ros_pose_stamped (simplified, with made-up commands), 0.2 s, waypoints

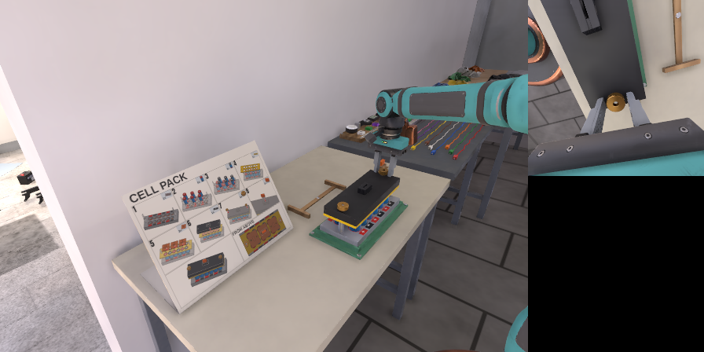R 574 -224 129, 0 1 -100, 100 9 0, 38. Base. Camera 93 638 605, 71 -53 -46, -62 -78 -5
pose: {position: {x: 0.5736, y: -0.2238, z: 0.1286}, orientation: {x: -0.674, y: -0.739, z: -0.005, w: 0.003}}
gripper: {position: 0.0379}
base: {forward: 0.0000, left: 0.0000, turn_left: 0.000}

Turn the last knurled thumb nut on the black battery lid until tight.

pose: {position: {x: 0.5731, y: -0.2234, z: 0.1283}, orientation: {x: -0.428, y: -0.904, z: -0.004, w: 0.004}}
